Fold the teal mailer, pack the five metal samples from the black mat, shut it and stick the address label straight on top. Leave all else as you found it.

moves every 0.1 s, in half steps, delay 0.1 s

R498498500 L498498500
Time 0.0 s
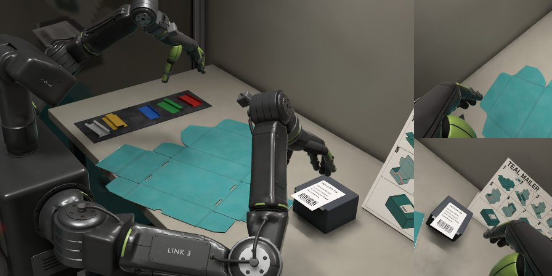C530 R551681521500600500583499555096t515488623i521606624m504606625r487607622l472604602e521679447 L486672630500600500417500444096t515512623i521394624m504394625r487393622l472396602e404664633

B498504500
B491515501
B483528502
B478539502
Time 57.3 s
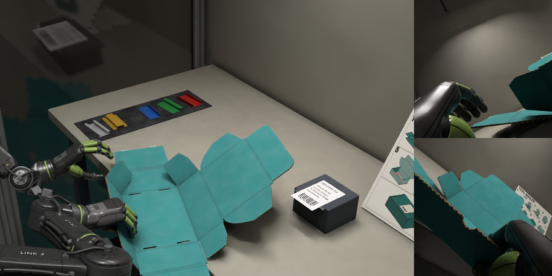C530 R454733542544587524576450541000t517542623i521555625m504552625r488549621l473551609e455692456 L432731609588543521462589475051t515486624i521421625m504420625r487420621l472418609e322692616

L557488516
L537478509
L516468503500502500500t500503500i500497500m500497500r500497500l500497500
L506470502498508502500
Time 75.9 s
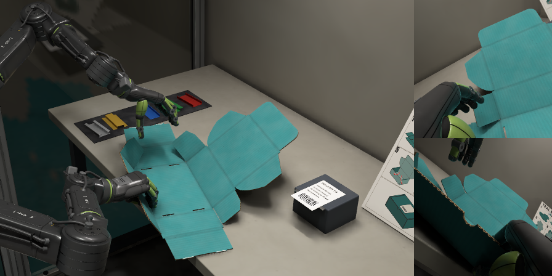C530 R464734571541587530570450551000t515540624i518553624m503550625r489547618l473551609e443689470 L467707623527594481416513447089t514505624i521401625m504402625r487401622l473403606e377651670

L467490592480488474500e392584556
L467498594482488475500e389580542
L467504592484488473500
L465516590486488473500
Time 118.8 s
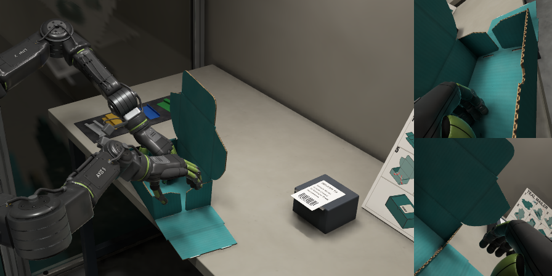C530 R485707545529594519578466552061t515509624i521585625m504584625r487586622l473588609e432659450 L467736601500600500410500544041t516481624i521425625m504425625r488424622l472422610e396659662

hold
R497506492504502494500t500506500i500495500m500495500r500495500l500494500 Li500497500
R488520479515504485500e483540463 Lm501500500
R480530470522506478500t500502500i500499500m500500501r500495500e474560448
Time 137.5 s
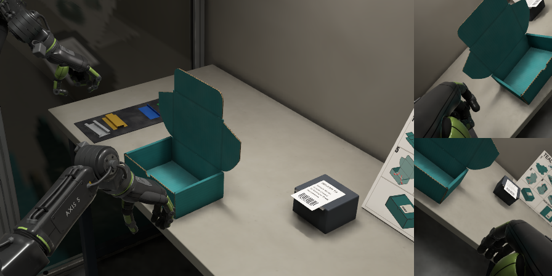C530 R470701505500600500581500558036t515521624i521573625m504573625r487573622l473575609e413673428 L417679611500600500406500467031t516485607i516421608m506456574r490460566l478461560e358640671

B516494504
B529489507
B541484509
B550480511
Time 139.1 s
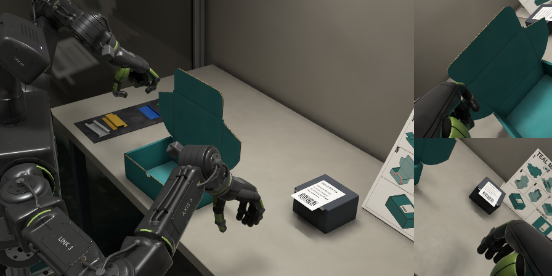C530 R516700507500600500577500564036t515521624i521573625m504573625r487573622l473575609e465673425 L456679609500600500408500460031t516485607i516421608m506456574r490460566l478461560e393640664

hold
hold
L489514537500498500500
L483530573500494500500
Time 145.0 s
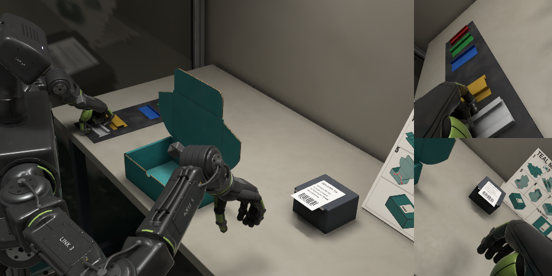C530 R516700507500600500577500564036t515521624i521573625m504573625r487573622l473575609e465673425 L416740671500600500421500438022t516479606i517428607m506456571r490460563l479461557e327709632

L502484500m500500497r500500497l500500498e495480508
L500480500m500500497r500500497l500500498e495470512
L502476498e495474512
L502460498m500500497r500499497l500499498e501482514
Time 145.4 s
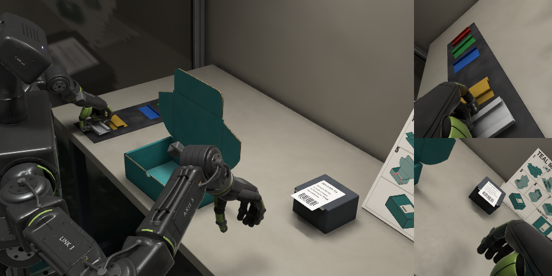C530 R516700507500600500577500564036t515521624i521573625m504573625r487573622l473575609e465673425 L416738671500600500421500438022t516479607i517428607m506456567r490460560l479460554e326706633

L502446500e505484518
L502462500e507488515
Lm500499498r500499499l500499498e502498504
hold
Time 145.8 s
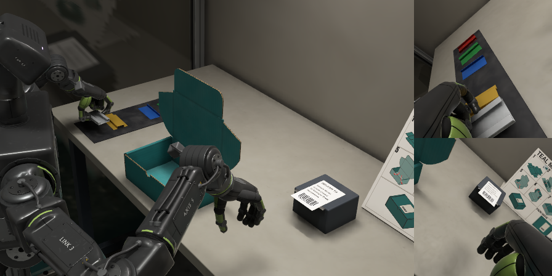C530 R516700507500600500577500564036t515521624i521573625m504573625r487573622l473575609e465673425 L416729671500600500421500438022t516479607i517428607m506456564r490459557l478459552e327702637

hold
L515464487500502500500r499498499
L530434472500508500500
L533440466500520500500e525484540
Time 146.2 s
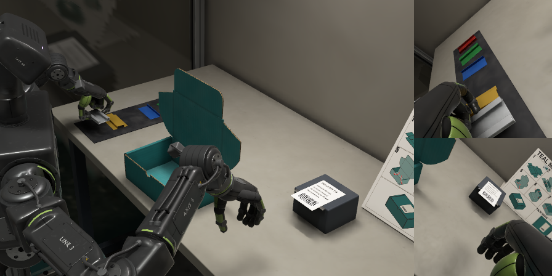C530 R516700507500600500577500564036t515521624i521573625m504573625r487573622l473575609e465673425 L418724669501600500421501439022t516479607i517428607m506455563r490457556l478458551e329700641

L527462464500532502500e520496528
L523478464500540500500e515498517
L521488461498548500500e511500513
L519492463498550500500e511500513
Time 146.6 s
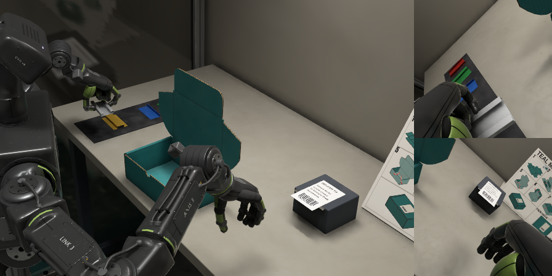C530 R516701507500600500577500564036t515521624i521573625m504573625r487573622l473575609e465673425 L423717661500600500408500462022t516479607i517428607m506455563r490457556l478458551e333699646

L520492467500550500500e519496519
L522492470500550500500e522494524
L522492470500550500500e526492526
L520492469500550500500e526490526
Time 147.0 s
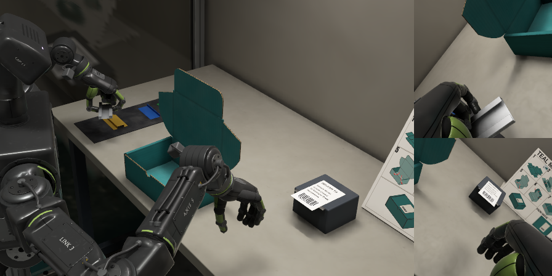C530 R516700507500600500577500564036t515521624i521573625m504573625r487573622l473575609e465673425 L428715653500600500400500500022t516479607i517428607m506455563r490457556l478458551e337698651

L520492469500550500500e528488528
L520492469498550500500e530486528
L520492469498550500500e536482531
L522492468500548500500e540478533
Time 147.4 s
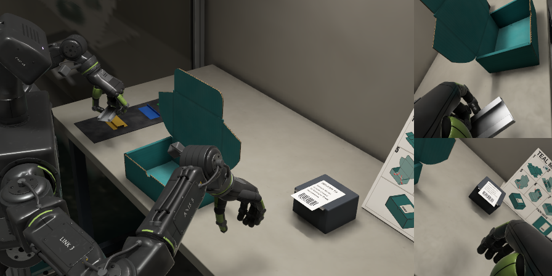C530 R516700507500600500577500564036t515521624i521573625m504573625r487573622l473575609e465673425 L431714647500600500406500533022t516479607i517428607m506455563r490457556l478458551e342696655

L525494464500546500500e544476533
L533494456500542500500e550470536
L544494447500534500500
L555496434500524500500
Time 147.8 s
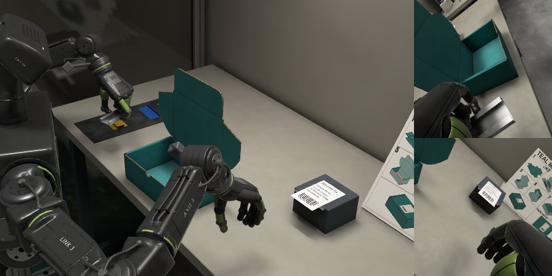C530 R516700507500600500577500564036t515521624i521573625m504573625r487573622l473575609e466673425 L439713638500600500425500566022t516479607i517428607m506455563r490457556l478458551e355688665

L564498424500516500500
L568502421500514500500
L570504419498512498500
L568508421498508498500e601446513
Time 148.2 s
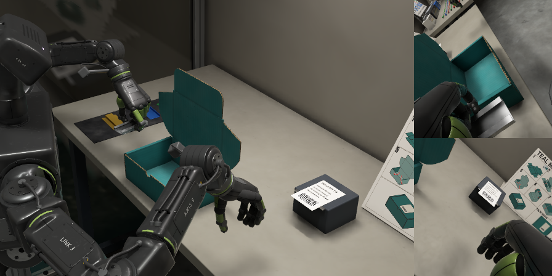C530 R517700507500600500577500564036t515521624i521573625m504573625r487573622l473575609e466673425 L451713624499600501434499575022t516479607i517428607m506455563r490457556l478458551e370679671

L568514421500506498500e606442506
L568518423500504498500
L562520426498504498500
L537512455
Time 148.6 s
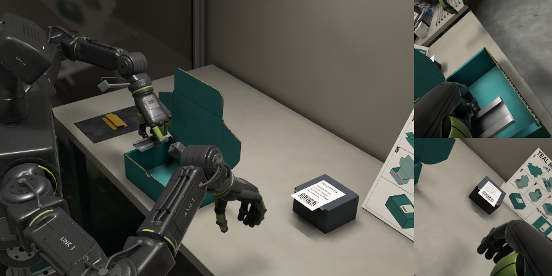C530 R517701507500600500577500564036t515521624i521573625m504573625r487573622l473575609e465673425 L467717605499600501439499579022t516479607i517428607m506455563r490457556l478458551e400665671

L513502485
hold
hold
hold
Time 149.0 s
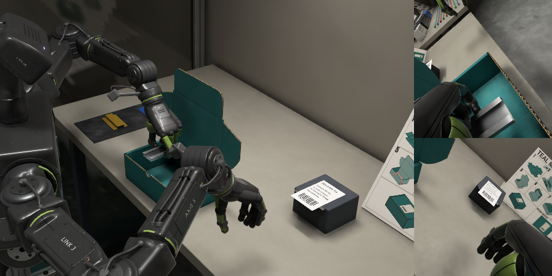C530 R517701507500600500577500564036t515521624i521573625m504573625r487573622l473575609e465673425 L471718601500600500440500580022t516479607i517428607m506455563r490457556l478458551e402664671

hold
hold
L496498502
hold
hold
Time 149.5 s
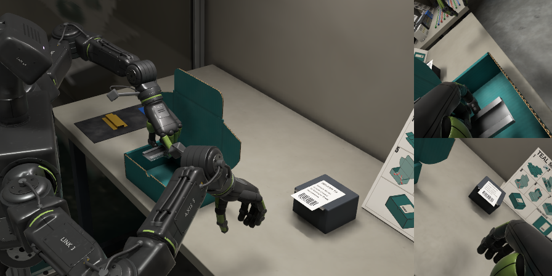C530 R517701507500600500577500564036t515521624i521573625m504573625r487573622l473575609e465673425 L471718601500600500439500580022t516479607i517428607m506455563r490457556l478458551e402665671

hold
L500538500
L500578500
L498586500
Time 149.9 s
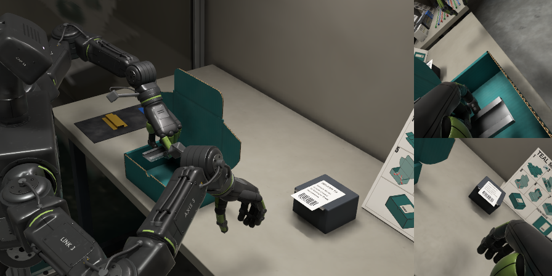C530 R517701507500600500577500564036t515521624i521573625m504573625r487573622l473575609e465673425 L471724601500600500439500580022t516479607i517428607m506455563r490457556l478458551e403667671

L498570500e512514499
L498552500
L498534500t501493498i501507499
L496518500t500497499i500502499
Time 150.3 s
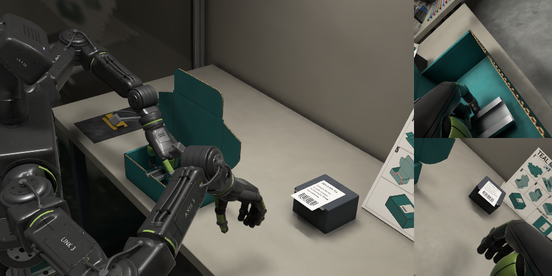C530 R517701507500600500577500564036t515521624i521573625m504573625r487573622l473575609e466673425 L471738601500600500439500580022t516479607i517428607m506455563r490457556l478458551e405670671

L498504500t500501500i500499500
Lt499503500i499497499
Lt498505501i500495500
Lt498506501i499495500m500501505r500502504l500501504
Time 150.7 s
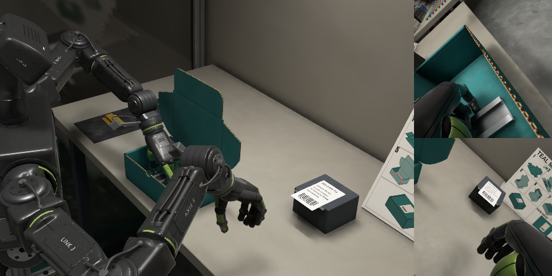C530 R517701507500600500577500564036t515521624i521573625m504573625r487573622l473575609e466673425 L471740601500600500439500580025t516480607i516426607m506455563r490457556l478458551e405671671

Lt500503501m500502507r500501503l500501503
Lt500501500m500502507r500502506l501502505
Lt501500500m500500506r500501504l500500503
Lm500499504r500500504l500499503
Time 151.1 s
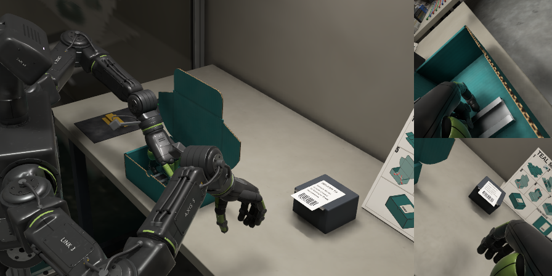C530 R517701507500600500577500564036t515521624i521573625m504573625r487573622l473575609e466673425 L471740601500600500439500580031t515485608i516421607m506457569r490459560l478460554e405671671

Lt501500500m500499503r500500502l500500502
Lr500500502
Lr500500502
Lr500500502l501500501
hold
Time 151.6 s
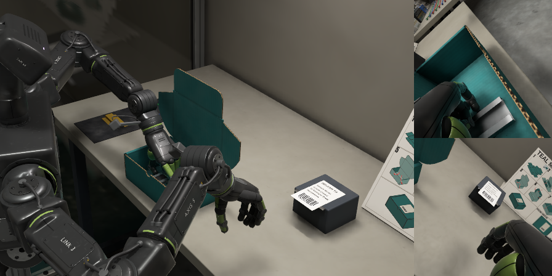C530 R517701507500600500577500564036t515521624i521573625m504573625r487573622l473575609e466673425 L471740601500600500439500580031t516485607i516421607m506456574r490459566l479460559e405671671

L498500500r500501501l501500501
Ll500501501
Lt501500500
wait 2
L498482500
L498460500
L498428500
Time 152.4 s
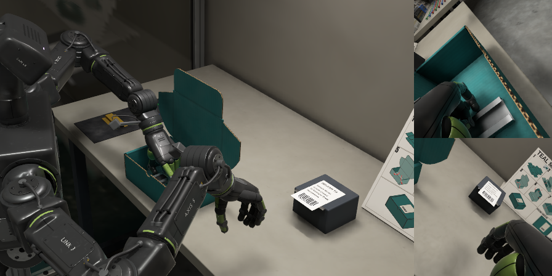C530 R517701507500600500577500564036t515521624i521573625m504573625r487573622l473575609e466673425 L470737601500600500439500579031t516485607i516421607m506456574r490460566l478461560e404670671

L496406502t500497499i501505500
L485408515t500496499
L470426532500498500500t500495499i501505500
L452448553500496502500t500499500i500501500
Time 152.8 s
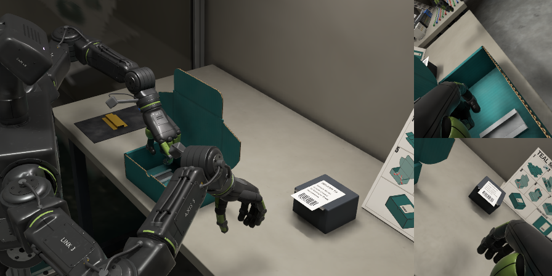C530 R517701507500600500577500564036t515521624i521573625m504573625r487573622l473575609e466673425 L469721602501600500439501580027t517482607i517425607m506456574r490460566l478461560e399667672

L439468570500496502500t500496499i500503499m500500499r500500498l501500499
L432482579500494500500t500501500i500501500m499500500r500500499l501500500
L428488581500490500500t500497499i501505499m500500498r500499498l501500499
L428494581502488502500t500501500i500501500m500500501r500500501l500500501
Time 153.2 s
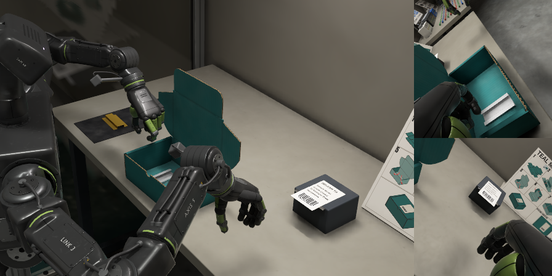C530 R517701507500600500577500564036t515521624i521573625m504573625r487573622l473575609e465673425 L457713616501600499436501577022t516479606i517428607m506456574r490460565l479461559e378674672

L430498581502486502500t500496499i500504499m500500499r500500499l500500499e406560469
L434502581500482502500t500499501i499498501m500500501r500500501l500500501
L440504582500476502500
L454508583502462502500
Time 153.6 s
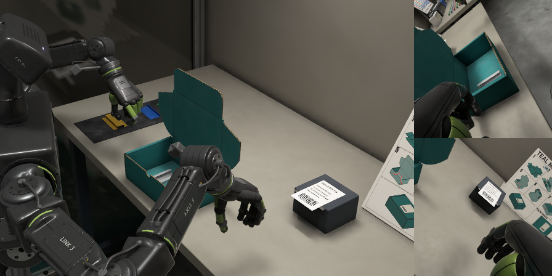C530 R517700507500600500577500564036t515521624i521573625m504573625r487573622l473575609e465673425 L442712634501600499428501570018t516477606i517431607m506456573r490460565l479461559e357687666

L468512580502448502500e449536462
L478516579500438502500e458528465
L484518577500434502500e460522467
L484518577502432502500e468514472
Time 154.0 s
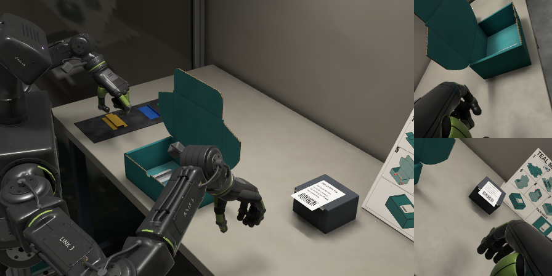C530 R516700507500600500577500564036t515521624i521573625m504573625r487573622l473575609e465673425 L433716654500600499406501533020t516477607i517429608m506456574r490460566l479461560e342696655

L484518577502432500500e472510474
L486518577502432500500e477504480
L486518577502432500500e485500487
L486518577502432500500e489500491
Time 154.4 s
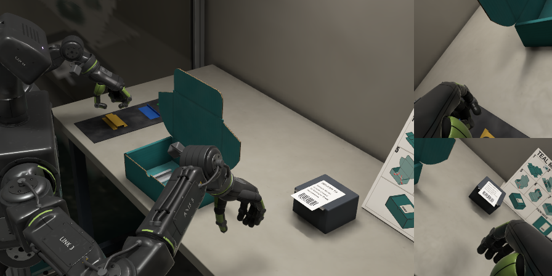C530 R516700507500600500577500564036t515521624i521573625m504573625r487573622l473575609e465673425 L430719668500600499401500489020t516477607i517429608m506456574r490460566l479461560e338698651

L487516571502438500500e496496498
L493508544502462500500
L499502516502486500500
hold
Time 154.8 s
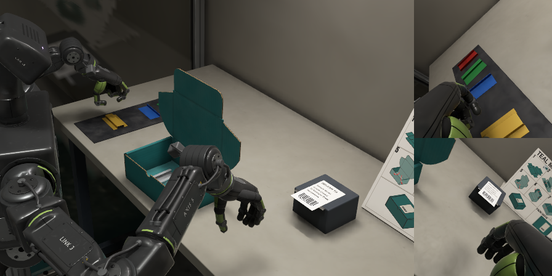C530 R516700507500600500577500564036t515521624i521573625m504573625r487573622l473575609e465673425 L427723683500600500414500448020t516477607i517428608m506456574r490460566l479461560e337697650

hold
hold
hold
L504500498
hold
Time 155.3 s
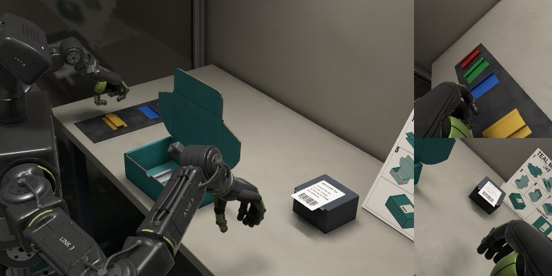C530 R516700507500600500577500564036t515521624i521573625m504573625r487573622l473575609e465673425 L427723683500600500415500448020t516477607i517428608m506456574r490460566l479461560e337697650

hold
L502498498
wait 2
L500528500
L500556500500498500500
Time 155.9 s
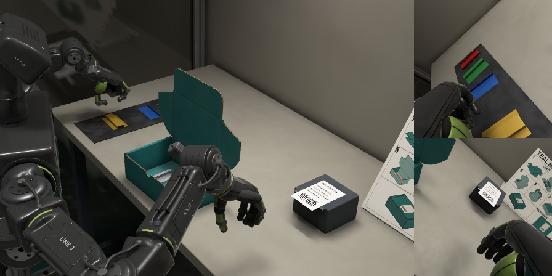C530 R516700507500600500577500564036t515521624i521573625m504573625r487573622l473575609e465673425 L427723683500600500415501448020t516477607i517428608m506456574r490460566l479461560e337697650

L500562500500496500500e493512487
L500552500e495514490
L500544500e495508492
L500536500e496504494
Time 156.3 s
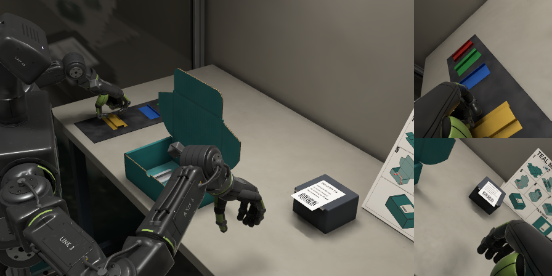C530 R516700507500600500577500564036t515521624i521573625m504573625r487573622l473575609e465673425 L427735683500600500415500447020t516477607i517428608m506456574r490460566l479461560e335699648

L500520500e498504496
hold
hold
hold
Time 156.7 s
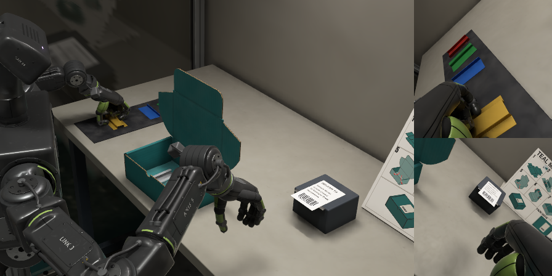C530 R516700507500600500577500564036t515521624i521573625m504573625r487573622l473575609e465673425 L427740683501600500415501447020t516477606i517428607m506456574r490460566l479461560e335699648

hold
L500498500t501495500i500505501
hold
Li501505500
Li500501500
Lt500499500
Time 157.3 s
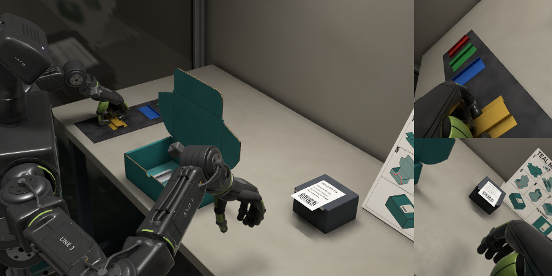C530 R516700507500600500577500564036t515521624i521573625m504573625r487573622l473575609e465673425 L427740683500600500415500447013t517473606i517433608m506456574r490460566l479461560e335699647

Lt500498500i500499500
Lt500497500
Lt500497500
Lt500497500
Lt500501499i500501499
Lt500498498i500505498m500500498r500500498l500500498
Lt501494497i501508497m500500497r500500497l501500497
Lt501492497i501508497m500500497r500500497
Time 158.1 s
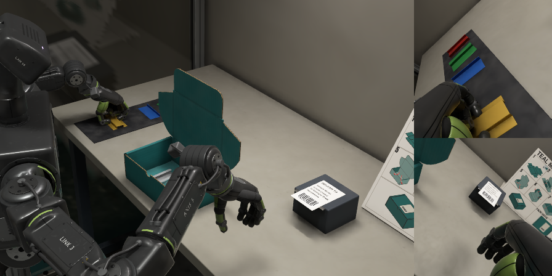C530 R516700507500600500577500564036t515521624i521573625m504573625r487573622l473575609e465673425 L427740683500600500415500447009t517469606i517434607m506456572r490460564l479461558e335699647

L502490498t501492497i501508497m500500497r500500497l501499497
L502482498m500500497r500500497
L502480498m500500497r500500497l500500498
L500476500t501492496m500500497r500500497l500500498
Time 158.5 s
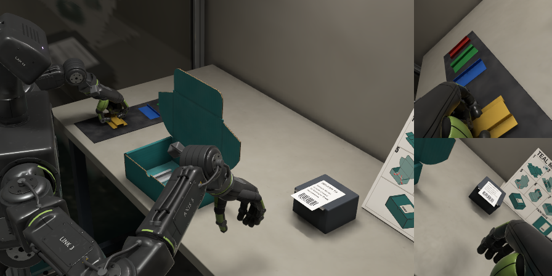C530 R516700507500600500577500564036t515521624i521573625m504573625r487573622l473575609e465673425 L427737683500600500416500447009t518469606i517434607m506456568r490460561l479460555e335699648

L500458500
L502446500i501509497m500500497r500499497l500499498e511496511
L502462498
hold
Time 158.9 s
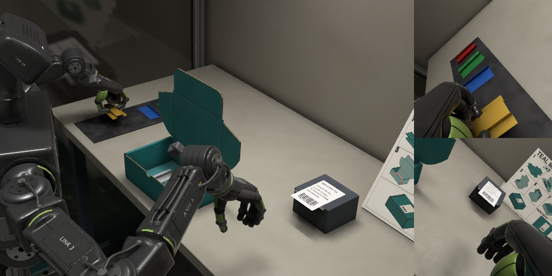C530 R516700507500600500577500564036t515521624i521573625m504573625r487573622l473575609e465673425 L427729683500600500415500447009t518469606i517434607m506456565r490459557l478460552e336698649

Lm500499498r500499499l500499499
hold
L504492496
L516464479500504500500t500491496r499499499l500499499
L525438460500508500500
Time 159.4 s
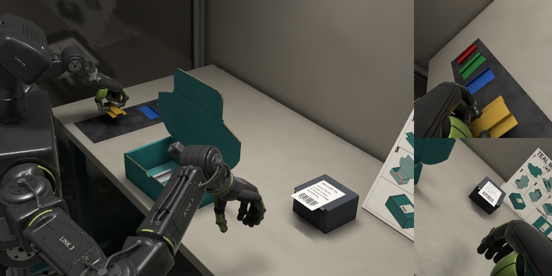C530 R516700507500600500577500564036t515521624i521573625m504573625r487573622l473575609e465673425 L427728682500600500415500447010t518470606i517435607m506455563r490458557l478459551e336698650

L524444452500520500500
L518462449500534502500e515498513
L512478451500544502500e510506507
L510488451498548500500e508504505
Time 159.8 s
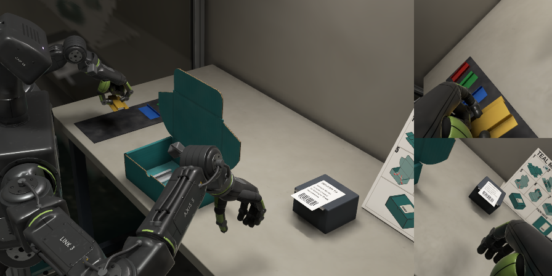C530 R517700507500600500577500564036t515521624i521573625m504573625r487573622l473575609e465672425 L432717671500600501407500464010t518469606i517435608m506455563r489458556l478458551e340696654

L508492450498550500500e506502504
L506492450500552500500e508500507
L508492448500552500500e513498511
L508492448498550500500e517494513
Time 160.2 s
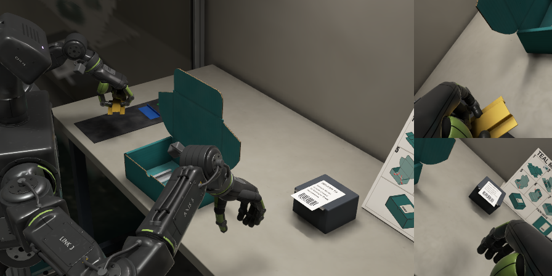C530 R516700507500600500577500564036t515521624i521573625m504573625r487573622l473575609e465673425 L433716662500600500400500497010t518469606i517435608m506455563r489458556l478458551e341696654

L508490450498550500500e519494515
L508490450500550500500e523492518
L506492450500550500500e523488518
L508492448498550500500e530484522
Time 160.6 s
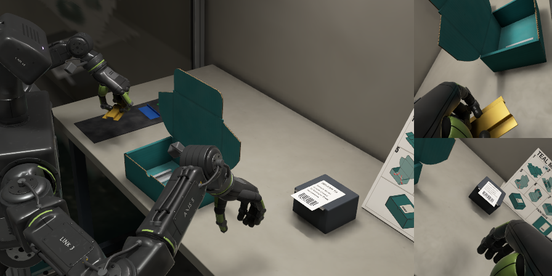C530 R516700507500600500577500564036t515521624i521573625m504573625r487573622l473575609e465673425 L435714651500600500407500536010t517469606i517435608m506455563r489458556l478458551e345695658

L516494445498546500500e536480527
L526494440500540502500e546472531
L545494431500530500500
L560498424500520500500
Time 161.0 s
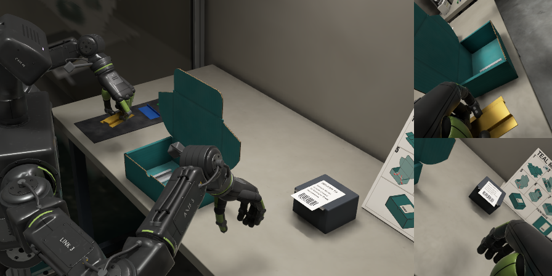C530 R516700507500600500577500564036t515521624i521573625m504573625r487573622l473575609e466673425 L438713639500600500425500566010t517469606i517435608m506455563r489458556l478458551e353690664

L566500421498516500500
L570500419498512500500
L570502417500510500500
L568506417500508498500
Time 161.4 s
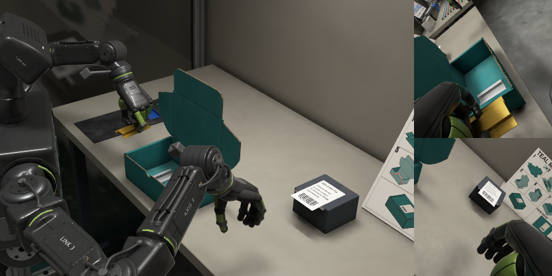C530 R517701507500600500577500564036t515521624i521573625m504573625r487573622l473575609e465673425 L454713619499600500435499576010t517469606i517435608m506455563r489458556l478458551e378674672

L568508417498504498500e610448500
L568510419e611448490
L566510419498500498500e612450478
L566512417498502498500e615462468
